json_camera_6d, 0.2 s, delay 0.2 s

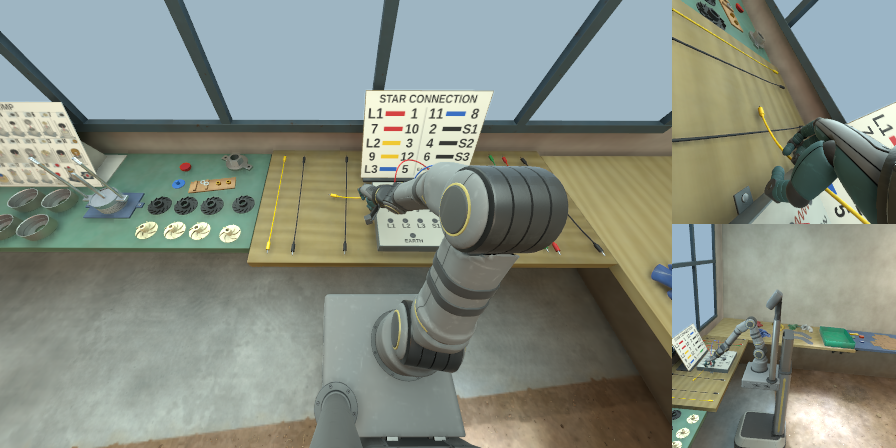R 101 -70 753, 5 38 92, -47 -80 36, 10, tips 14 24 90, 15 55 91, 5 36 62. Base. Head 0 57. Camera 665, 0 -54 -84
{"arm": {"position": [0.101, -0.070, 0.753], "rotation": [-0.879, 0.454, -0.144, -0.474, -0.805, 0.358], "gripper": 0.010, "thumb": [0.014, 0.024, 0.090], "index": [0.015, 0.055, 0.091], "middle": [0.005, 0.036, 0.062]}, "base": [0.000, 0.000, 0.000], "head": [-0.002, 0.999]}

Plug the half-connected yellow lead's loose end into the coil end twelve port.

{"arm": {"position": [0.055, -0.094, 0.773], "rotation": [-0.984, -0.013, -0.176, -0.070, -0.888, 0.454], "gripper": 0.010, "thumb": [0.014, 0.023, 0.090], "index": [0.015, 0.055, 0.091], "middle": [0.005, 0.036, 0.062]}, "base": [0.000, 0.000, 0.000], "head": [-0.003, 0.999]}
